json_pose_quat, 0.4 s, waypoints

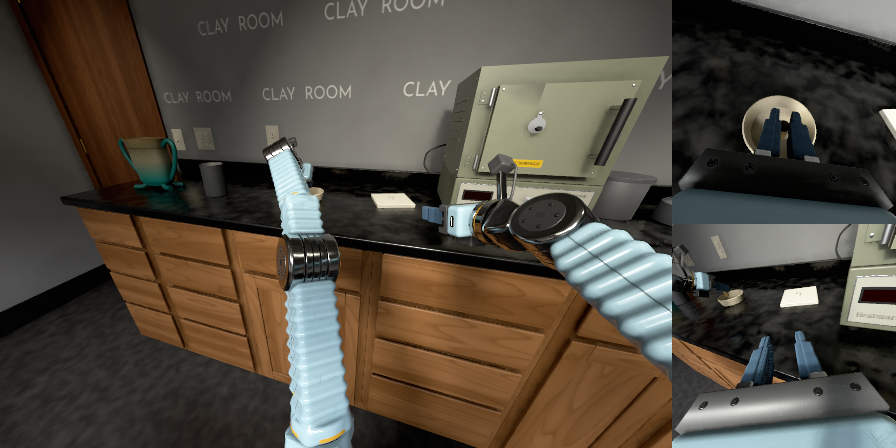R 416 374 996, 27 93 -26, 96 -28 0, 32. L 299 829 973, 54 65 -54, 77 -64 0, 15. Camera 16 84 1173, 43 80 -42, 88 -48 0
{"right": {"position": [0.416, 0.374, 0.996], "rotation": [0.365, -0.635, -0.478, -0.485], "gripper": 0.032}, "left": {"position": [0.299, 0.829, 0.973], "rotation": [0.205, -0.795, -0.369, -0.436], "gripper": 0.015}}

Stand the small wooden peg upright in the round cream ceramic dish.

{"right": {"position": [0.415, 0.374, 0.996]}, "left": {"position": [0.309, 0.842, 0.945], "rotation": [0.199, -0.797, -0.362, -0.442], "gripper": 0.000}}
